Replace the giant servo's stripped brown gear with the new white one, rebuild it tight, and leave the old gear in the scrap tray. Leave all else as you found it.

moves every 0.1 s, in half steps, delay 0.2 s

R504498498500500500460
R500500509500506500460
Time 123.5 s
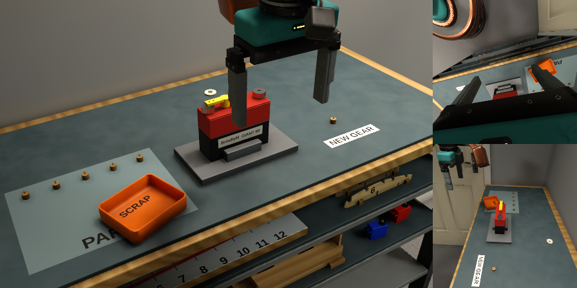C533 R514573385500600500410500456110

R494502525500516500460
R484508551500540500479
R476512577500566500500
R470516595500590500500
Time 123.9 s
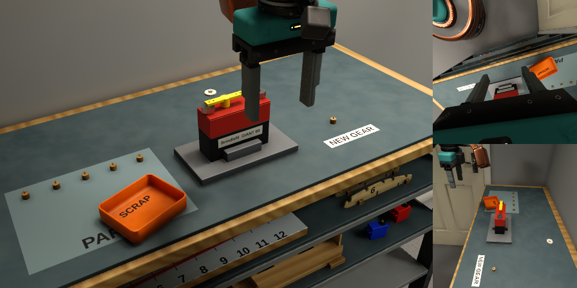C533 R513574388500600500407500463059

R468518600500604500500
R468518600500612500500
R471516596500614500500
R469516597502616499500
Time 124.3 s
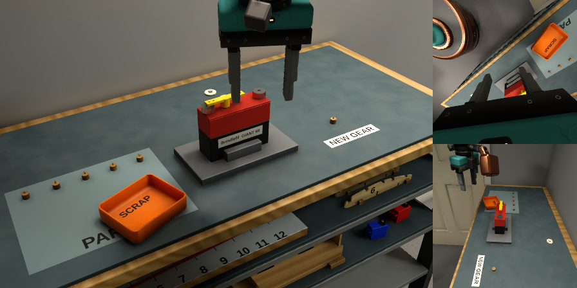C533 R508577402500600499401500511059

R468516600502616499500
R467520603502612499500
R465520608500604500500
R469518597500580500500
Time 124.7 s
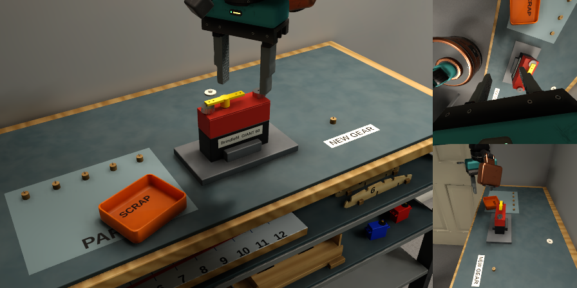C533 R503580417500600500425500566059

R476512579500550500500
R486508552
R493502529
R498500514
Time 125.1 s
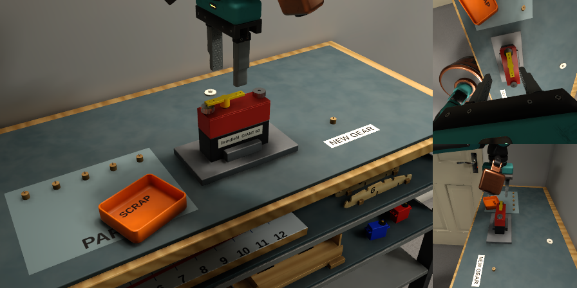C533 R498582430500600499452501588059

hold
hold
hold
hold
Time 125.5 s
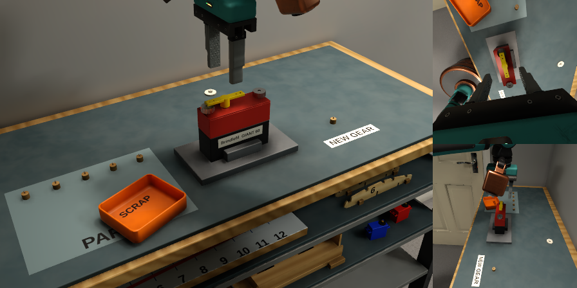C533 R498583432500600500453500588059

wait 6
R504494500
R506494499
hold
hold
R504496498
hold
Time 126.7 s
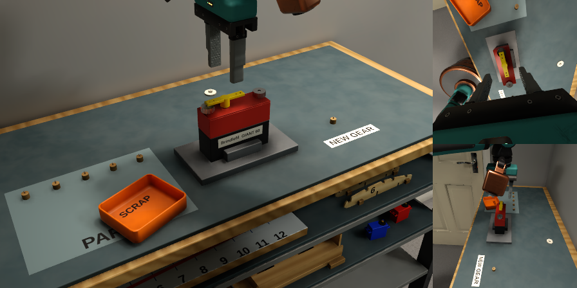C533 R498582432500600500453500588059

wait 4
R501512497501500502471
R500528496
R500550496
R500564496
R503564497
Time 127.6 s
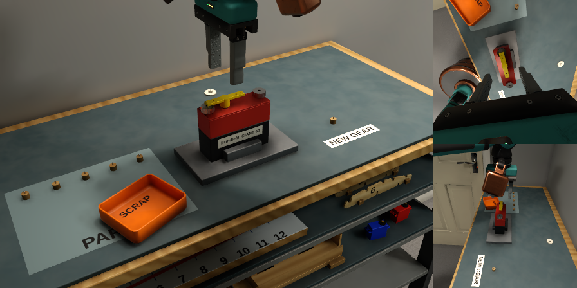C533 R498585432500600500453500588059

R504554498
R504534498
R502518499
R502506499
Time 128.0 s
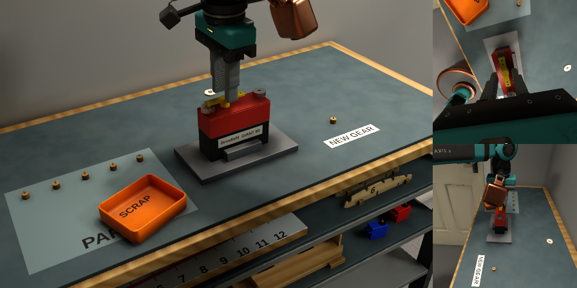C533 R498594432500600500453500588030

hold
R502500499500502500469
hold
hold
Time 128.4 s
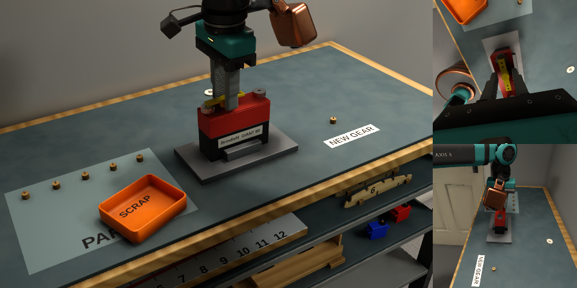C533 R498596432500600500453500588027

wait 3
R504492498
R504486498
R504480498
R504474498
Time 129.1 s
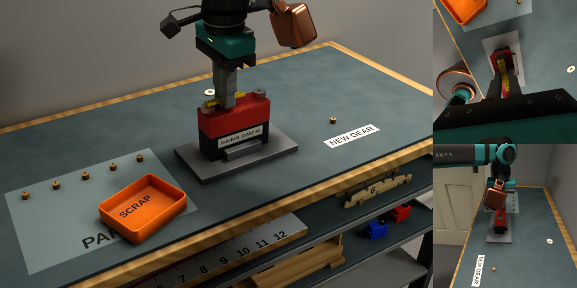C533 R498596432500600500453500588015

hold
hold
hold
hold
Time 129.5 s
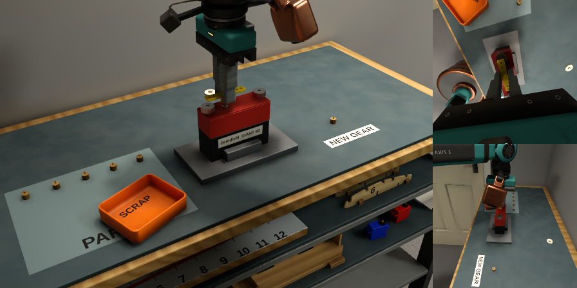C533 R498593431500600500453500588015

R499484507
R496474520
R485470549
R474474578
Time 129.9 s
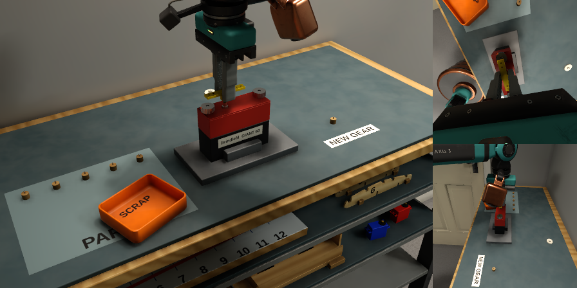C533 R498592432500600500453500588015

R464482604
R458490620
R456504625
R455520624
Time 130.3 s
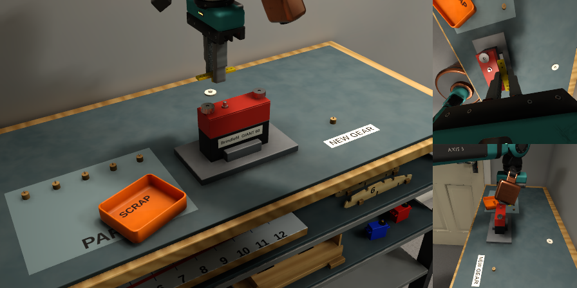C533 R493589446500600499453500588015

R461552608
R471582586502500499500
R484610556
R492624530
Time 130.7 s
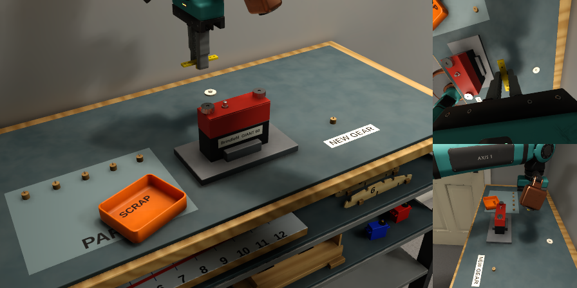C533 R486595463500600499453501588015

R499624512
R502612504
R502588499
R504564498
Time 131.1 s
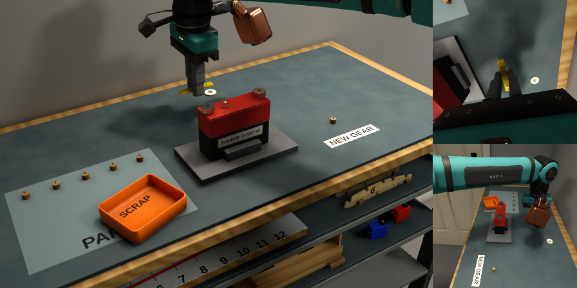C533 R485614467500600500453500588015

R504538498
R502520499
R502508499
R502502499500500500514
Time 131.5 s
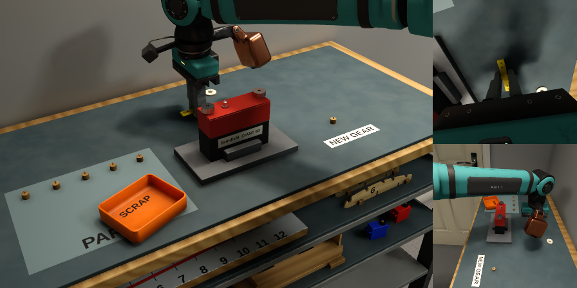C533 R485622467500600500453500588015

hold
hold
hold
hold
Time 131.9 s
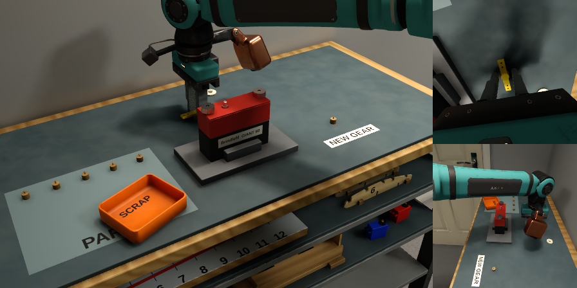C533 R485623467500600500453500588029

hold
R502482499
R502462499
R502430499
R503402497
R505376487501504502500
R508366470501512502500
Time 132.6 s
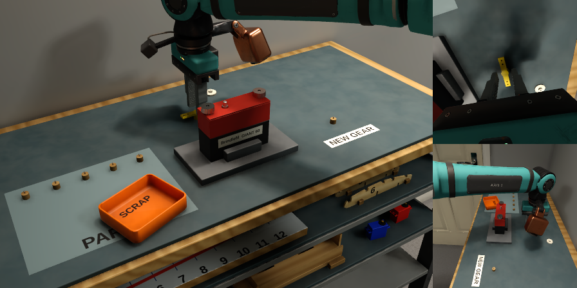C533 R485615467500600500453500588029

R514376439500532500500
R517398407500552500500
R520434379500572500500
R524462364500584500500
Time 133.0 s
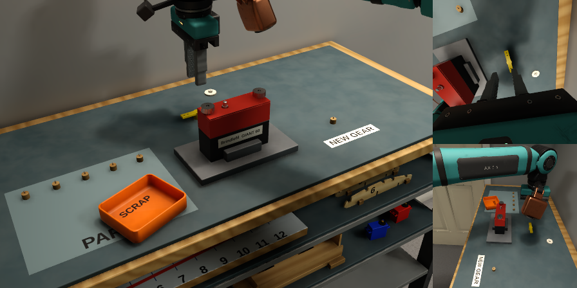C533 R486597460500600501464500593029

R524482360498584501500
R525492366498576501500
R520496388498558501500
R516498414498540501500
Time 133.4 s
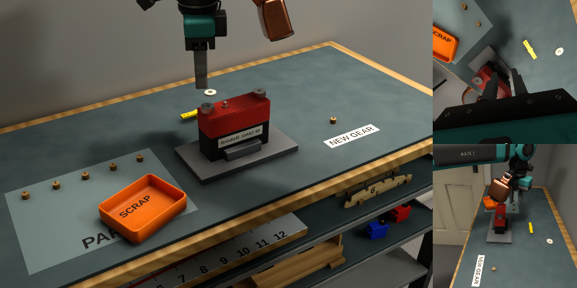C533 R489592440500600501506499600029

R512498444
R507498466
hold
hold
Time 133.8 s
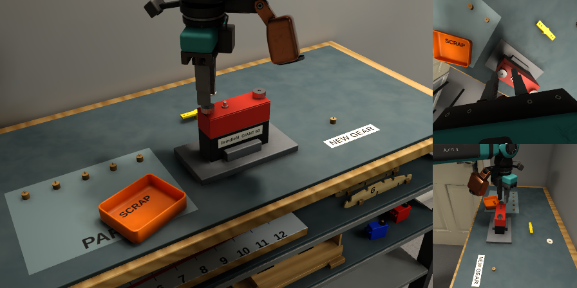C533 R491593429500600500524500597029

R503496497500500500500
hold
R504496498
hold
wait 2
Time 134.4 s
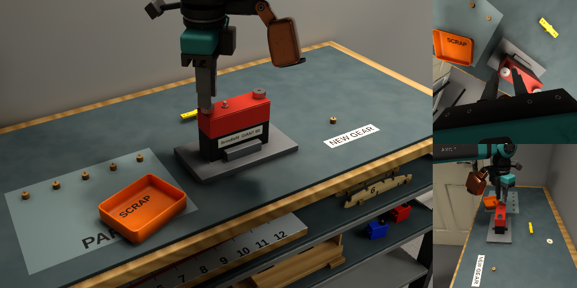C533 R491593428500600500524500597029

hold
R502506499
R502516499
R502522499
R502522499
R504516498
hold
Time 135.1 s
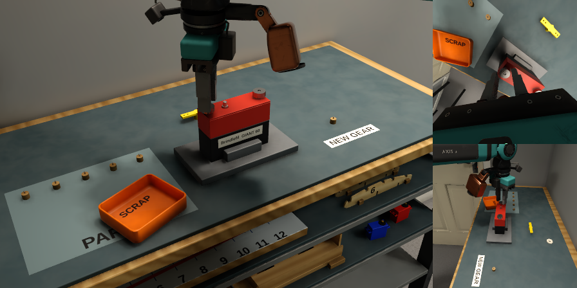C533 R490595428500600500524500597029

R504502498
hold
R502498499500500500471
hold
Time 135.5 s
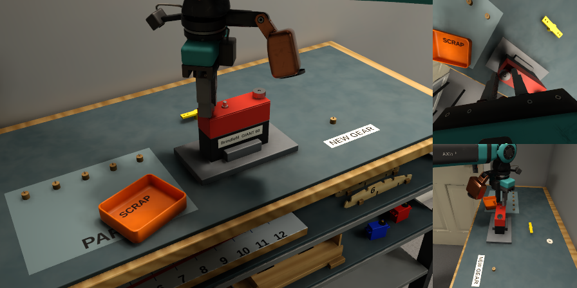C533 R491597428500600500524500597029

hold
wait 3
R502498499500480500500
R502498499500456500500
R502498499500416500500
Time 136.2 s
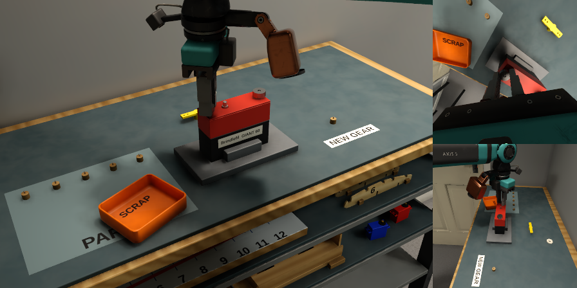C533 R491597428500600500524500597020

R502498499500384500500
R502498499500360500500
R502498499500350500500
R502498499500346500500
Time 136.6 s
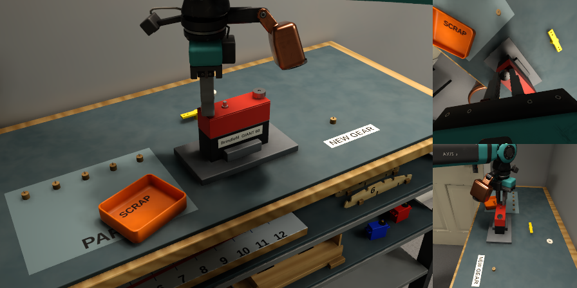C533 R491597428500600500482500598020

R502498499500346500500
R502498499500346500500
R502498499500346500500
R502496499500344500500
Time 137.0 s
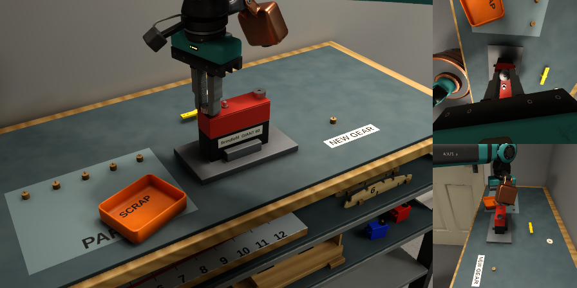C533 R491597428500600500417500556020

R502496499500344500500
R504496498500344500500
R504496498500344500500
R504496498500344500500
